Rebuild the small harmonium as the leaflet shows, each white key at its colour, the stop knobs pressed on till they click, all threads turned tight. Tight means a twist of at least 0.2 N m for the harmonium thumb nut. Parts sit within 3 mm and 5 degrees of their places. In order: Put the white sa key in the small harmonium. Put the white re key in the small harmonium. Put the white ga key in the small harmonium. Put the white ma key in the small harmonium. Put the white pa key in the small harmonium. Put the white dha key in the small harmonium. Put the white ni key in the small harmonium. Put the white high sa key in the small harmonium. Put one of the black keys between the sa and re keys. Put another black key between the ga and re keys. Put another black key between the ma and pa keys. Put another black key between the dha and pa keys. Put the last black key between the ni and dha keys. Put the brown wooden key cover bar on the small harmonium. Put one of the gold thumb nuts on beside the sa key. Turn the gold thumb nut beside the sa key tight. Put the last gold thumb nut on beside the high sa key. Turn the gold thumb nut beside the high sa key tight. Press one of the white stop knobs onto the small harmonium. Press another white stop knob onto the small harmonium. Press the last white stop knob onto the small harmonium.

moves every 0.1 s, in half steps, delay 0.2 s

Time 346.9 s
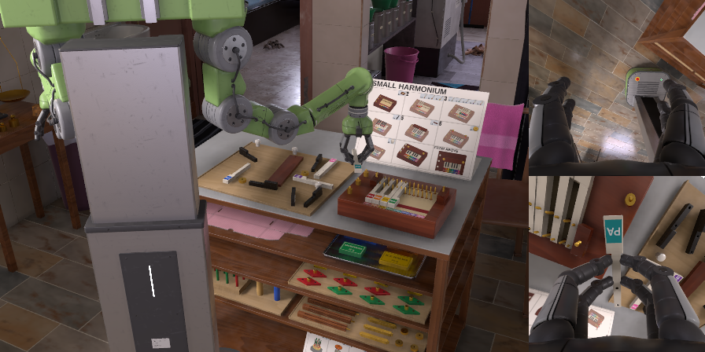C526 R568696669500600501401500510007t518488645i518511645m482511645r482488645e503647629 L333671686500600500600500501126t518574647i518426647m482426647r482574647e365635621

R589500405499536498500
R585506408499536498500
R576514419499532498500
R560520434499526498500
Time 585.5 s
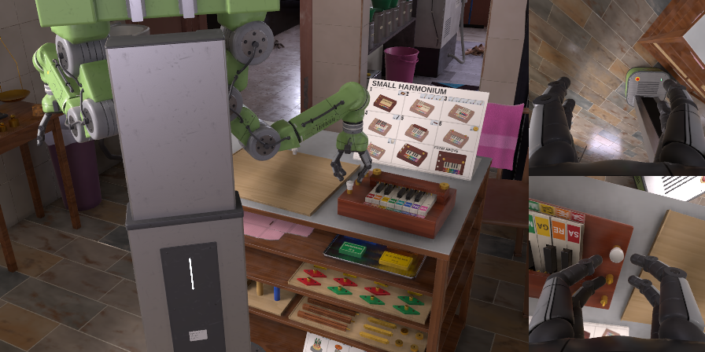C526 R559701653500600500404500528037t518473646i518527646m482525646r482474646e491655623 L338672678500600500599500516126t518574647i518426647m482426647r482574647e378637619

R500482500t500497500
R494484510500496500500
R487490524500490500500
R475494554500478500500
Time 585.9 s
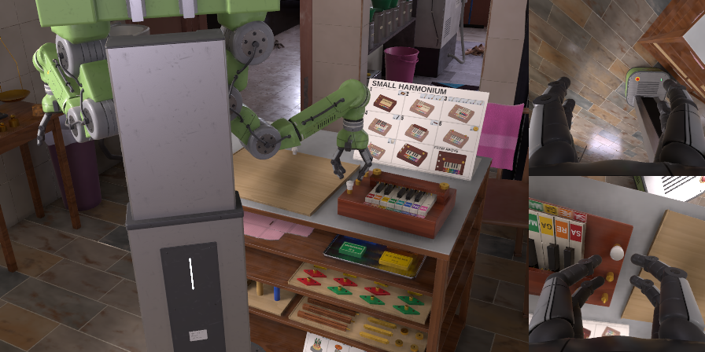C526 R560699653500600500404500529040t518472647i518528646m482528646r482472646e491655623 L338671678500600500599500516126t518574647i518426647m482426647r482574647e378637619

R463500586500466500500
R454506608500458500500
R450510619501454502500
R447514622501452502500
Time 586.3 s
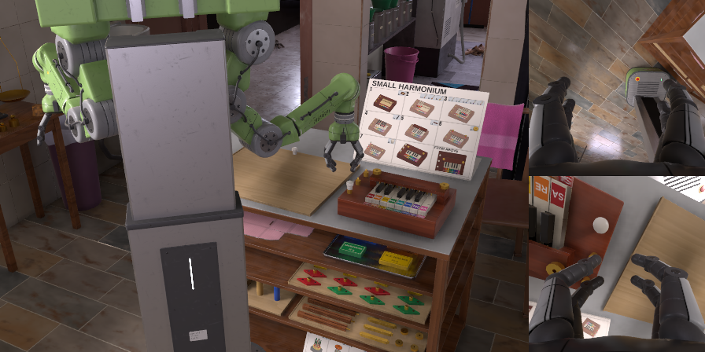C526 R553698668501600500400501509042t518471647i518529646m482529646r482471646e492654625 L338671678500600500599500516126t518574647i518426647m482426647r482574647e378637619

R447516622503452501500
R447520622503452501500
R447522622503452501500
R447522622503452501500
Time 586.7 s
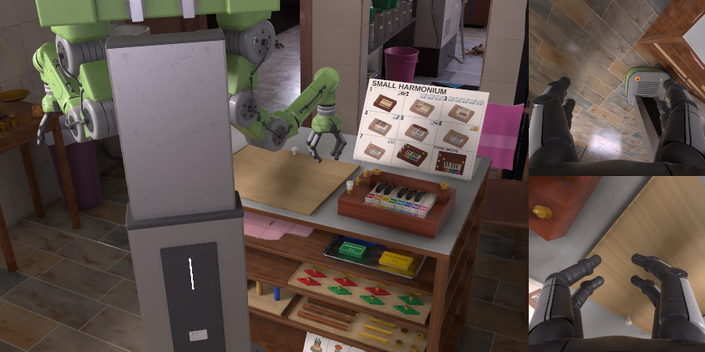C526 R544701691500600499402500479042t518471647i518529646m482529646r482471646e496655634 L338672678500600500599500516126t518574647i518426647m482426647r482574647e378637619

R449522622504452500500
R449522622504452500500
R447520622504452500500
R448518620504454500500
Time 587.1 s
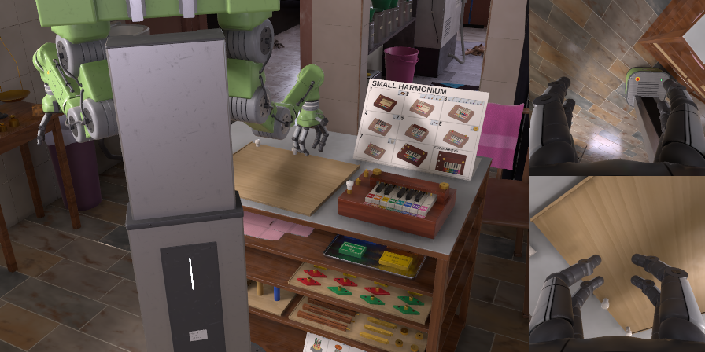C526 R532707720500600498418499443042t518471647i518529646m482529646r482471646e499653649 L338671678500600500599500516126t518574647i518426647m482426647r482574647e378637619

R450518614503456501500
R455516601503460501500
R464512583504468500500
R478506552504478500500
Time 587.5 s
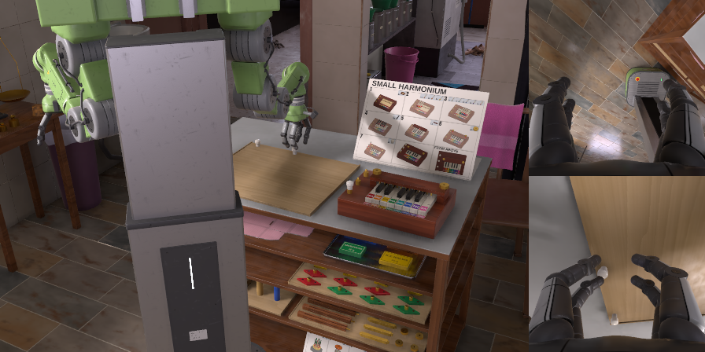C526 R522711743500600498439498421042t518471647i518529646m482529646r482471646e500646670 L338672678500600500599500516126t518574647i518426647m482426647r482574647e378637619

R489502528504488500500
hold
R500498500
hold
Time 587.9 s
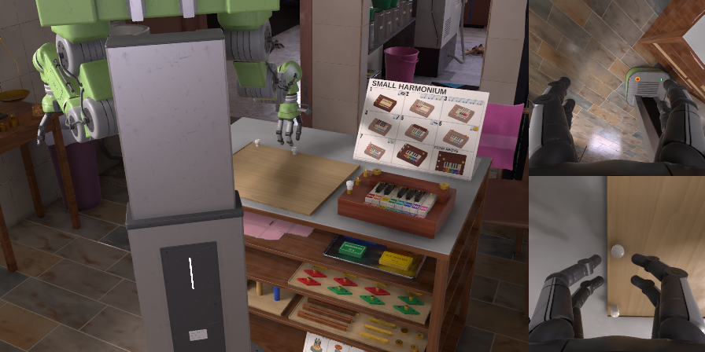C526 R517713756500600499454499411042t518471647i518529646m482529646r482471646e500638682 L338672678500600500599500516126t518574647i518426647m482426647r482574647e378637619

hold
hold
hold
hold
R500510496t500503500i500498500m500498500r500502500
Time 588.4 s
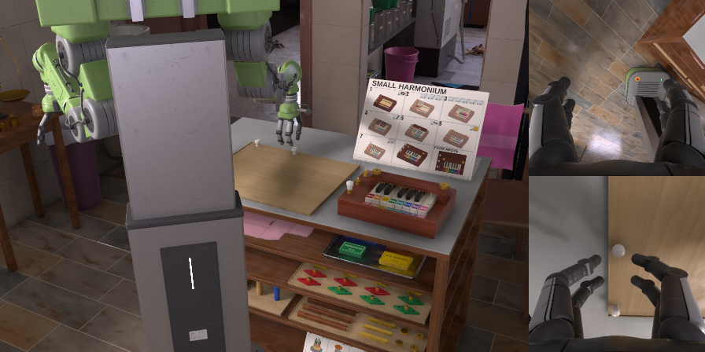C526 R517713756500600500453500411042t518471647i518529646m482529646r482471646e500638682 L338671678500600500599500516126t518574647i518426647m482426647r482574647e378637619

R500522491t500505500i500496500m500496500r500505500
R500532491t500505500
R500534496t500505500i500496500m500496500r500505500
R499526498t500505500i500496500m500496500r500505500
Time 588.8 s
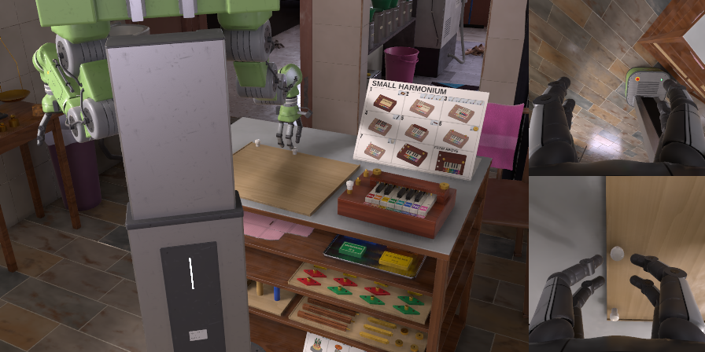C526 R517717755500600500454500411036t518474647i518526646m482527646r482474646e500639682 L338671678500600500599500516126t518574647i518426647m482426647r482574647e378637619

R499514498t500505500i500496500m500496500
Rt500505500i500496500m500496500r500504500
Rt500505500i500496500m500496500r500504500
Rt500505500i500496500m500496500r500504500
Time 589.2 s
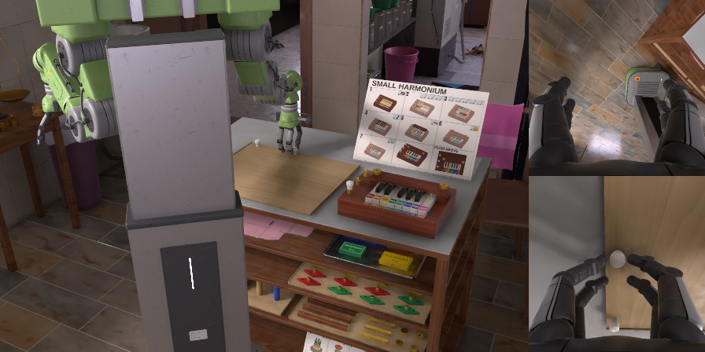C526 R517722755500600500453500412027t518480647i518522646m482523646r482479646e500639683 L338672678500600500599500516126t518574647i518426647m482426647r482574647e378637619

Rt500505500i500496500m500496500r500504500
Rt500499500i500501500m500496500r500504500
Rt500499500m500496500r500504500
Rm500496500r500505500
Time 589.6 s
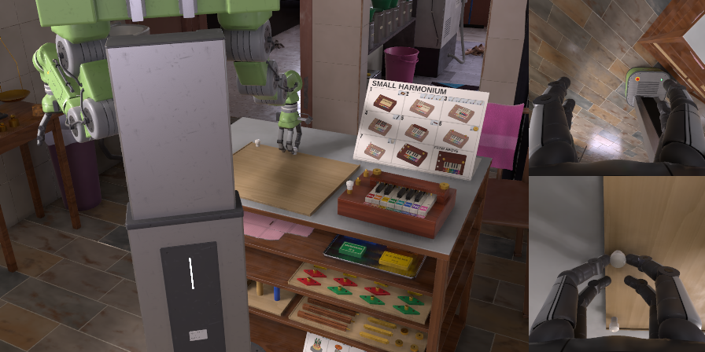C526 R517722755500600500453500411019t518485647i518520647m482518646r482484646e500639683 L338671678500600500599500516126t518574647i518426647m482426647r482574647e378637619

Rm500496500
Rm500496500r500505500
Rm500496500r500505500
Rm500496500r500505500
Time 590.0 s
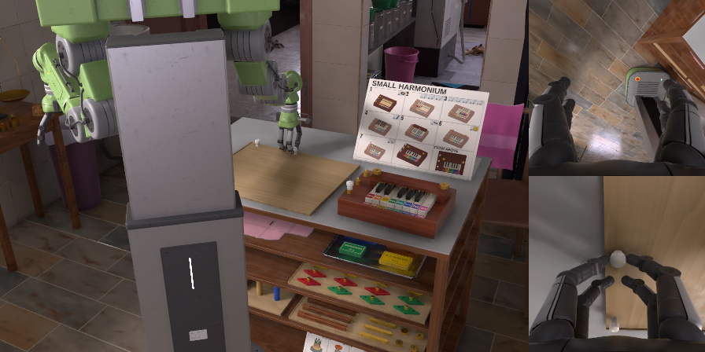C526 R517722755500600500453500411021t518483647i518521646m482514646r482488646e500639683 L338672678500600500599500516126t518574647i518426647m482426647r482574647e378637619

Rm500496500r500505500
Rm500496500r500504500
Rm500496500
Rm500495500
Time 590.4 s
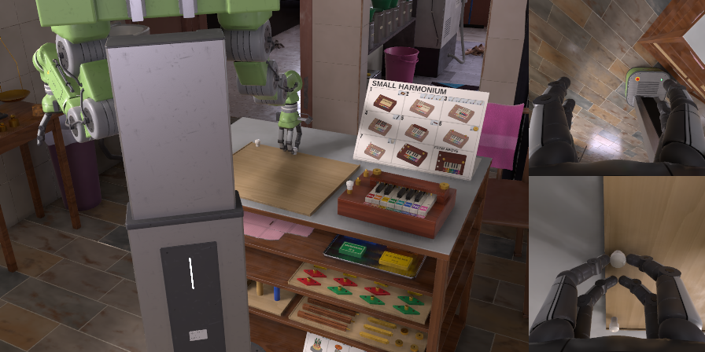C526 R517722755500600500453500411021t518483647i518521646m482509646r482494647e500639683 L338672678500600500599500516126t518574647i518426647m482426647r482574647e378637619

Rt500504499i500496499m500496498r500505498
Rt500503499i500498500m500497499r500502499
Rt500506500i500496501m500497500
Rt500504499i500495499m500493498r500507497
Rt500507497i500488496m500487494r500513494
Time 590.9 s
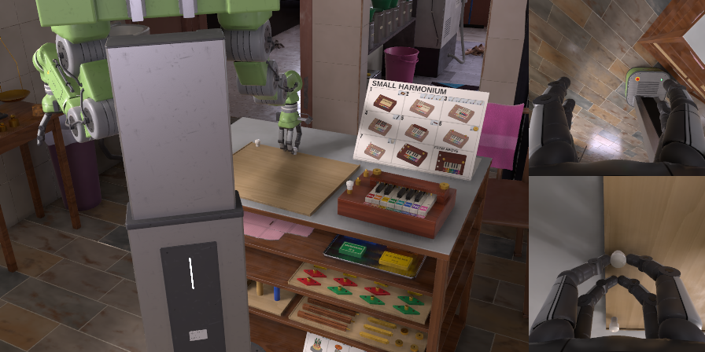C526 R517722755500600500453500411019t518485647i518520647m482508647r482494647e500639683 L338672678500600500599500516126t518574647i518426647m482426647r482574647e378637619

Rt500510494i500482492m500482490r500518490
Ri500483493m500483491r500518491
Rt500512496m500482492r500519491
Rt500512496m500483491
R501492497
R500486496
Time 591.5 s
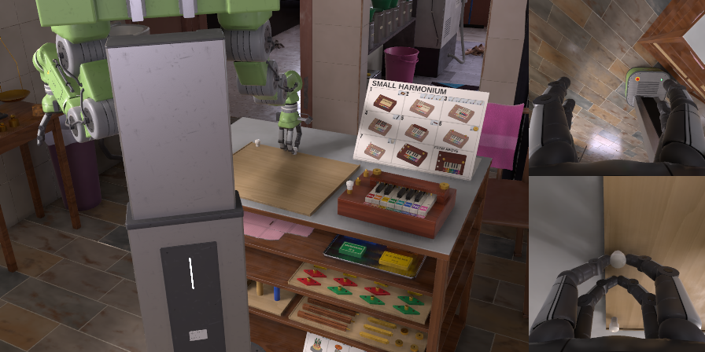C526 R517722755500600500453500411016t518486646i518518646m482506647r482495647e500639683 L338672678500600500599500516126t518574647i518426647m482426647r482574647e378637619

R505482487500502500500
R512478474500504500500
R528474447500510500500
R541472423500514500500
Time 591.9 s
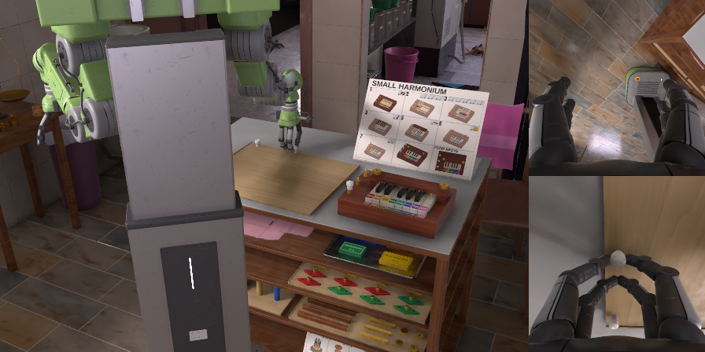C526 R517720755500600500453500412016t518486647i518518646m482506647r482496647e500640681 L338672678500600500599500516126t518574647i518426647m482426647r482574647e378637619

R549472404500518500500
R556470394498520501500
R559470390498520501500
R558470393498520501500
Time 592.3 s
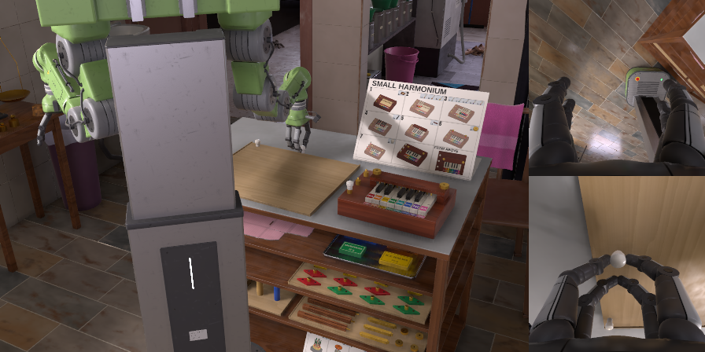C526 R525714740500600501445501417016t518486647i518518646m482506647r482496647e500649666 L338671678500600500599500516126t518574647i518426647m482426647r482574647e378637619

R558470393496520502500
R559470392496520500500
R559472392497520499500
R557474391498522501500
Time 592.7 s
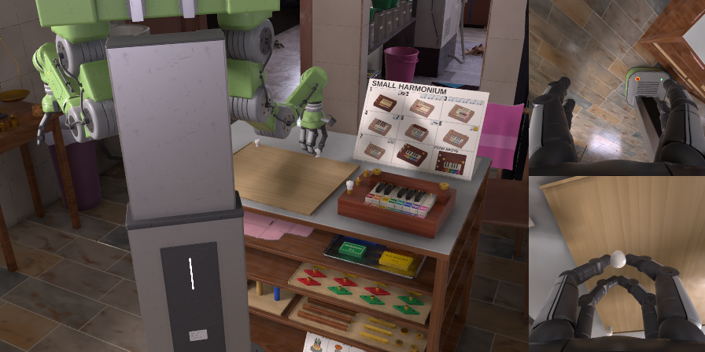C526 R537708717500600501433501426016t518486647i518518646m482506647r482496647e501653649 L338671678500600500599500516126t518574647i518426647m482426647r482574647e378637619

R557476391498522501500
R559478390497520499500
R558482393496520500500
R556486398496520500500
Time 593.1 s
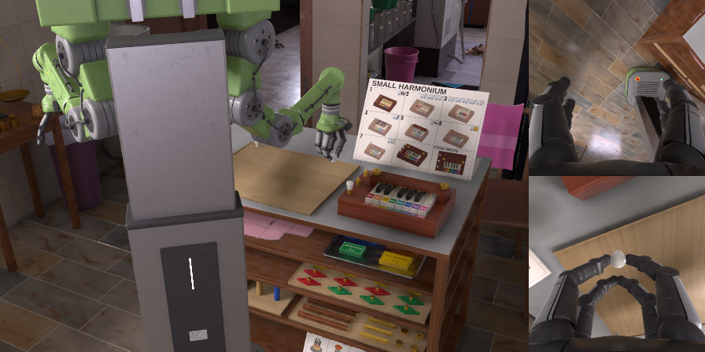C526 R548702697500600502424501436016t518486647i518518646m482506647r482496647e499654637 L338672678500600500599500516126t518574647i518426647m482426647r482574647e378637619

R550492410497516499500
R540498426498514501500
R527502450498510501500
R515502471
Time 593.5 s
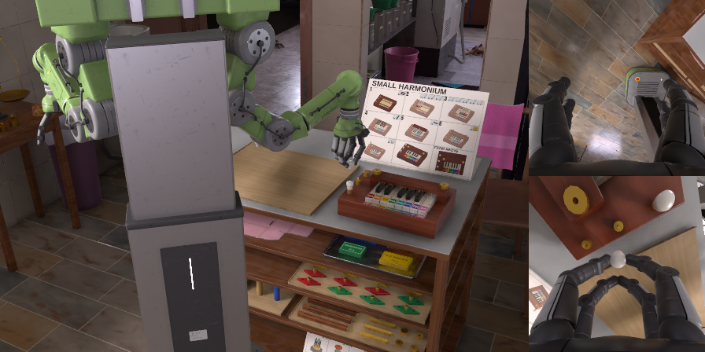C526 R561699673500600501415500448016t518486647i518518646m482506647r482496647e499653630 L338672678500600500599500516126t518574647i518426647m482426647r482574647e378637619

hold
hold
R499500498499500498500
hold
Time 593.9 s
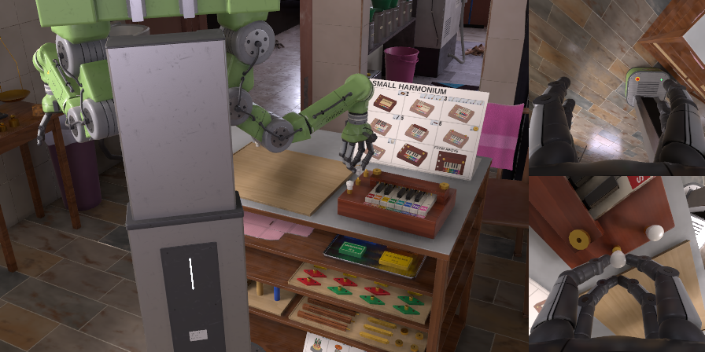C526 R564699666499600501412500452016t518486647i518518646m482506647r482496647e499653629 L338671678500600500599500516126t518574647i518426647m482426647r482574647e378637619

hold
hold
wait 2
R501500502
R501504502
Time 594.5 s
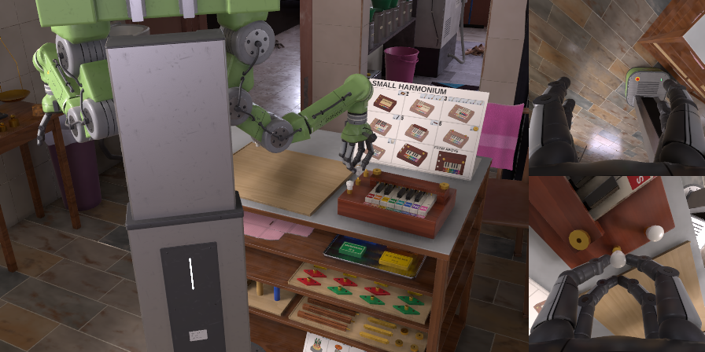C526 R564699666500600500412500452016t518486647i518518646m482506647r482496647e499653629 L338671678500600500599500516126t518574647i518426647m482426647r482574647e378637619

R501508502500502500500
R500510500
R500512500
R499512498
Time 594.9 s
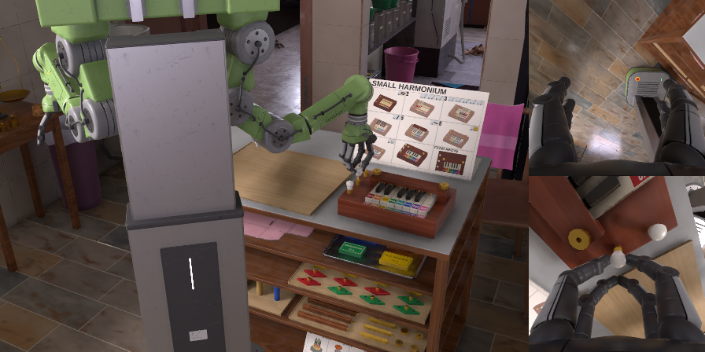C526 R565701667500600500412500453016t518486647i518518646m482506647r482496647e500653629 L338672678500600500599500516126t518574647i518426647m482426647r482574647e378637619

R499510498
R501510497
hold
hold
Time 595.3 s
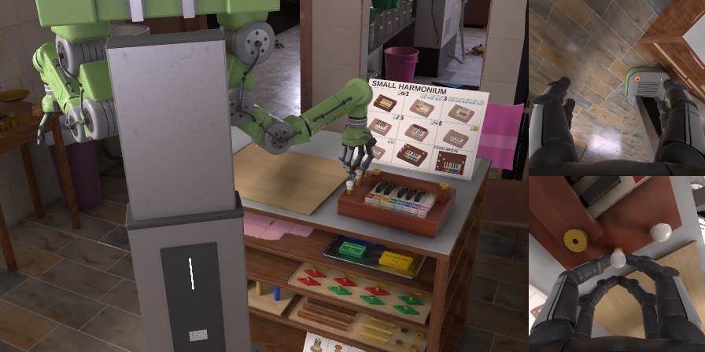C526 R565703667500600500412500453016t518486647i518518646m482506647r482496647e499654629 L338671678500600500599500516126t518574647i518426647m482426647r482574647e378637619

R499498498
hold
R499500498t500515493i500480492m500478488r500522488
R499504498t500523488i500469484m500468479r500533478
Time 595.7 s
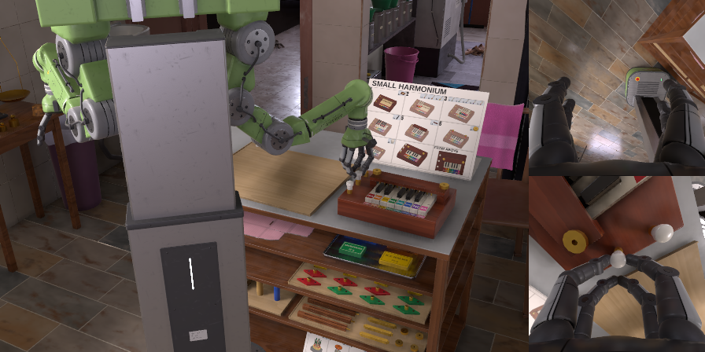C526 R565704667500600500412500453016t518486647i518518646m482506647r482496647e499655629 L338672678500600500599500516126t518574647i518426647m482426647r482574647e378637619

R499510498t500527485i500463479m500462473r500538472
R499514498
R499514498i500462479
R499520498
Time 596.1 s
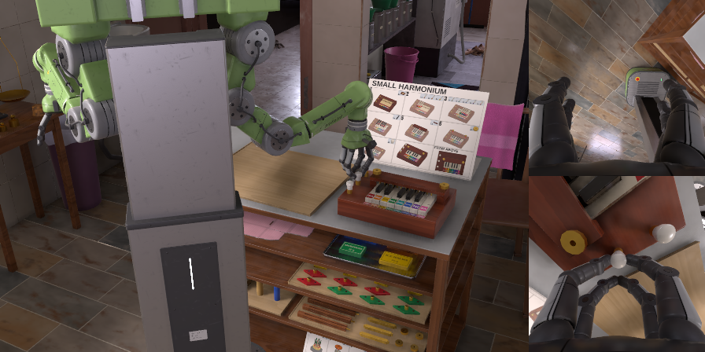C526 R565705667500600500412500453015t518487646i518518646m482506646r482496647e499655629 L338671678500600500599500516126t518574647i518426647m482426647r482574647e378637619

R499524498
R499524498
R499522498
R499514498
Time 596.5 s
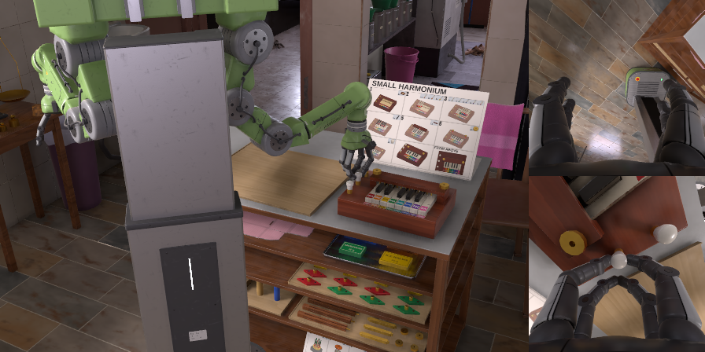C526 R565706667501600500412501453015t518488645i518519645m482506646r482496647e499655629 L337672678500600500599500516126t518574647i518426647m482426647r482574647e378637619

R499504498
R499498498
R499494498
R499494498
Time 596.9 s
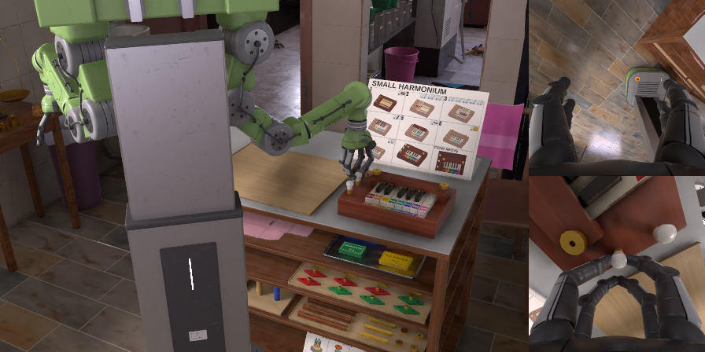C526 R565705667501600499412500453015t518488645i518519646m482506646r482496647e499655629 L338672678500600500599500516126t518574647i518426647m482426647r482574647e378637619

R499494498
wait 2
R499496498t500514494i500479492m500479489r500521489
R499498498t500499500i500499500m500499500r500501500
R499500498i500501500m500501500r500499500
Rt500499500i500501500m500501500r500499500
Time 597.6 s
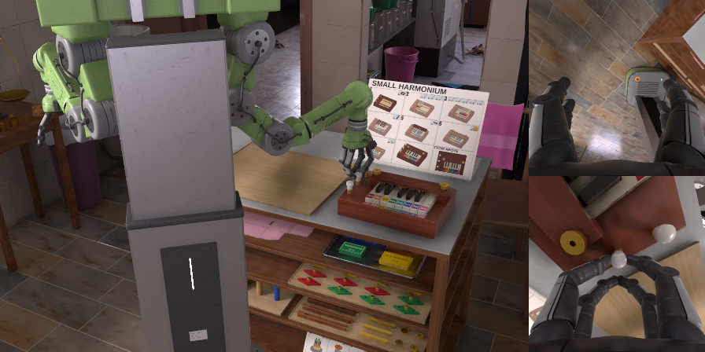C526 R565705667500600500412500453015t518488646i518519646m482506646r482496647e499655629 L338671678500600500599500516126t518574647i518426647m482426647r482574647e378637619

Rt500499499i500501499m500501499r500499499
R499500498t500498499i500502499m500502499r500498499
R499494498t500490500i500509500m500512499r500488499
R499488498t500487501i500513501m500517500r500481500
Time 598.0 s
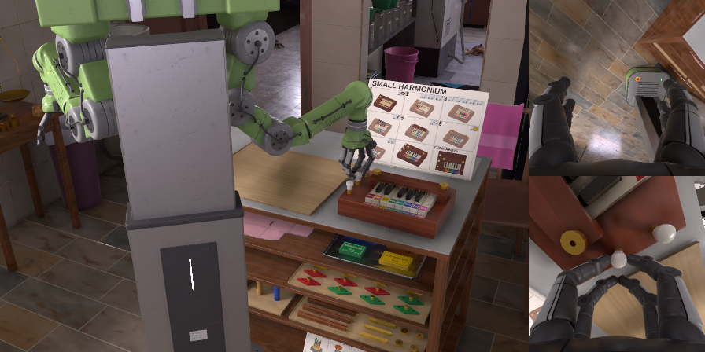C526 R565705667500600500412500453020t518485646i518521646m482508647r482494647e499655629 L338672678500600500599500516126t518574647i518426647m482426647r482574647e378637619

R499482498t500491501i500509501
R499478498t500497500i500503500r500489500
R499484498i500498500
Rt500501500i500496500
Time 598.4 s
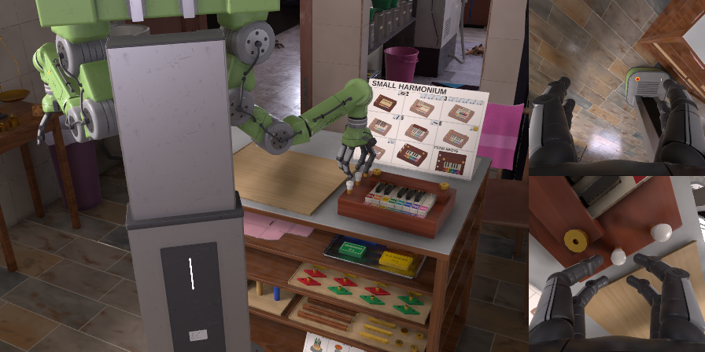C526 R565702667500600500412500453043t518473646i518532647m482524647r482477647e499654629 L338671678500600500599500516126t518574647i518426647m482426647r482574647e378637619

Ri500496500
Ri500496500
hold
R501498497 L499504498
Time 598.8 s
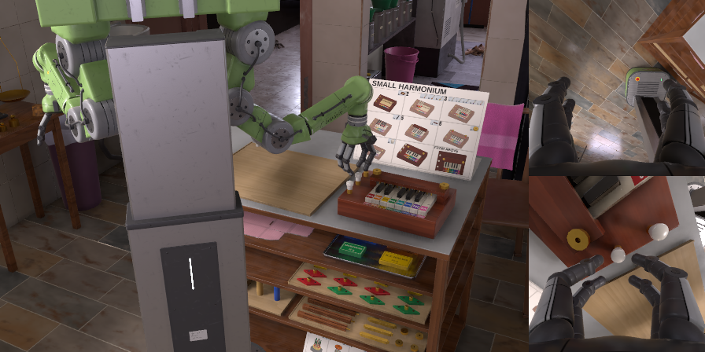C526 R565701667500600500412500453039t518474646i518529647m482526647r482474647e499654629 L338671678500600500599500516126t518574647i518426647m482426647r482574647e378637619

R499496498e503504501 L499510498e500510500
Re504512503 L499516498e500518500
R499498498e505516502 L499522498e500524500
Re505514502 L499528498e500530500
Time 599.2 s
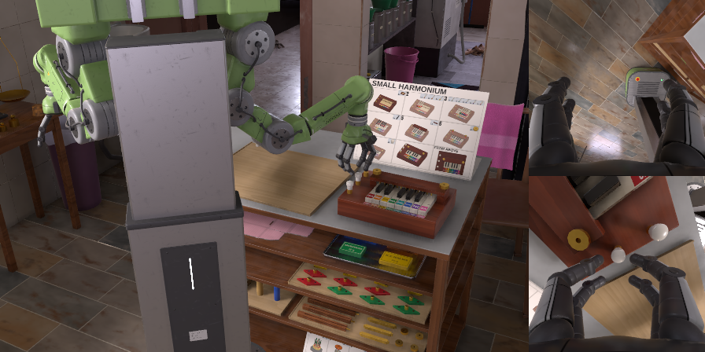C526 R565701667500600500412500453036t518474646i518526647m482526647r482474647e500654629 L338673678500600500599500515126t518574647i518426647m482426647r482574647e378638619

Re505512502 L499534498e500532500
Re505510502 L499530498e500530500
Re504508503 L501522497e500522500
Re503506501 L501514497e500514500
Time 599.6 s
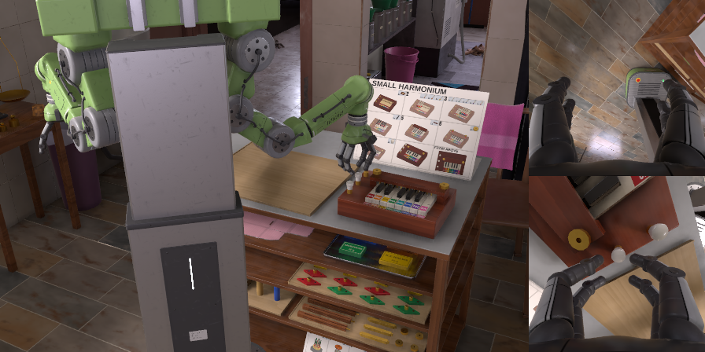C526 R565701667500600500412500453036t518474646i518526646m482526647r482474647e500657630 L338680678500600500599500516126t518574647i518426647m482426647r482574647e378644619

Re503504501 L501510497e500510500
Re503504501 L499506498e500508500
Re503504501 L499506498e500506500
Re503502501 L499506498e500506500
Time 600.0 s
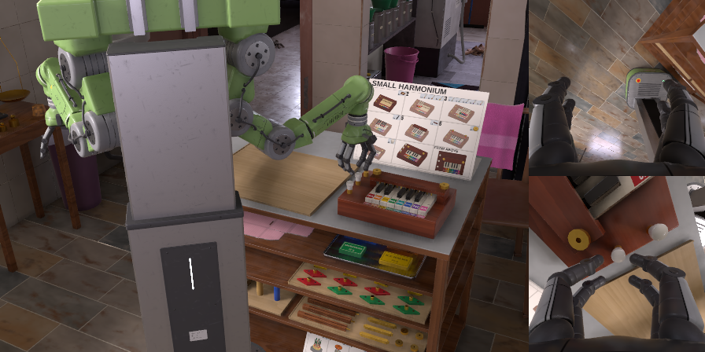C526 R565701667500600500412500453036t518474646i518526646m482526647r482474647e501659630 L338683678500600500599500515126t518574647i518426647m482426647r482574647e378647619

Re503500501 L499504498e500506500
hold
hold
hold
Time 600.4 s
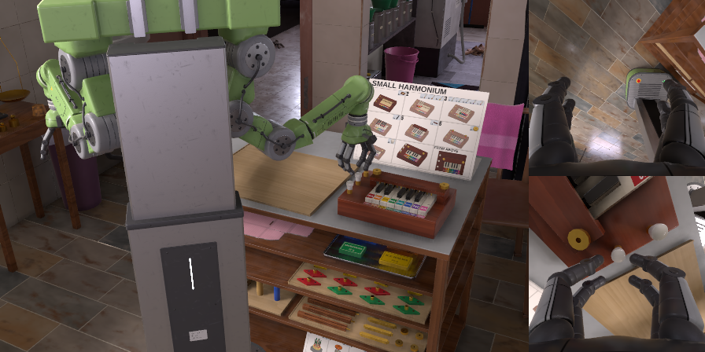C526 R565701667500600500412500453036t518474646i518526646m482526647r482474647e501659630 L338684678500600500599500516126t518574647i518426647m482426647r482574647e378649619

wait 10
R499490498t500497500i500503500m500503500r500497500
R497484499
R493486508500494500500
R483490519500484500500
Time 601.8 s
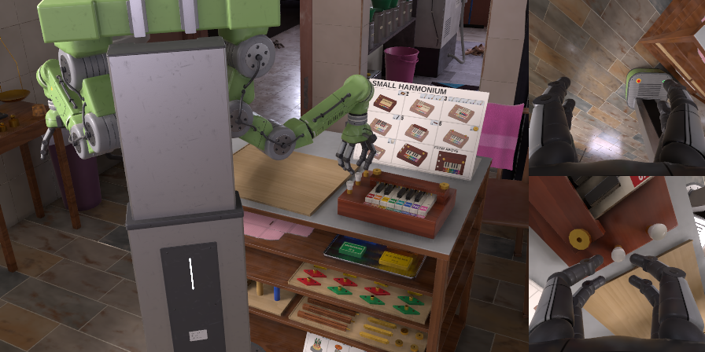C526 R565700667500600500412500453038t518473646i518527647m482527647r482473647e501659630 L338684678500600500599500516126t518574647i518426647m482426647r482574647e378649619

R463496544500464500500
R446502568500448500500
R434506585499436498500
R427508592499430498500
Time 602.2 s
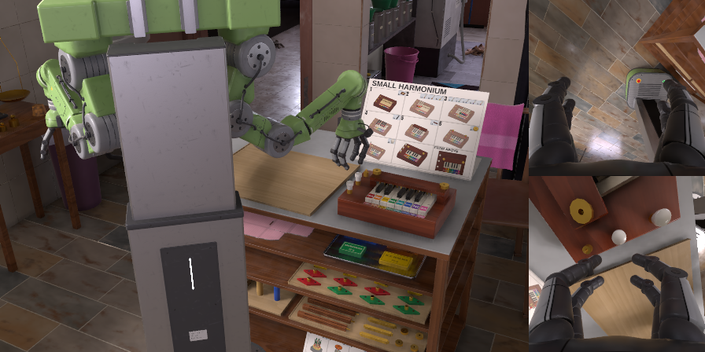C526 R561698672500600500419500441042t518471646i518529647m482528647r482471647e500658631 L338684678500600500599500516126t518574647i518426647m482426647r482574647e378649619

R424510596500426500500
R422512597500426500500
R424514596502426499500
R424516596503426501500
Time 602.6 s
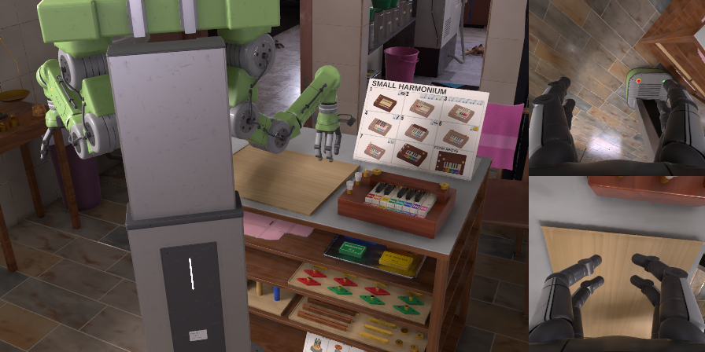C526 R544700694502600498464499407042t518471646i518529647m482529647r482471647e497657636 L338684678500600500599500516126t518574647i518426647m482426647r482574647e378649619

R423516594503426501500
R424516596502426499500
R424516596504426498500
R422516597504426500500
